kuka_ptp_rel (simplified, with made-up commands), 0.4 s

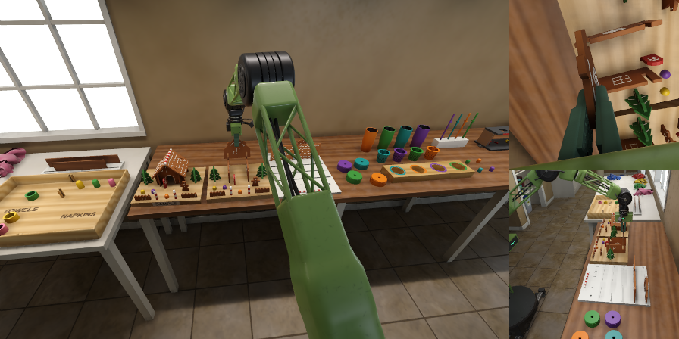R joints -10 52 69 0 59 99, 1037 167 152, 0 0 -100, -100 0 0, 7. Torso joints 615. Base. Camera 27 185 757, 80 -9 -60, -11 -99 0

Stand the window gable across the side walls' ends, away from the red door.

PTP_REL {A1 -0.01, A2 0.79, A3 0.86, A4 0.00, A5 -1.65, A6 0.00}
GRIP(0.0)
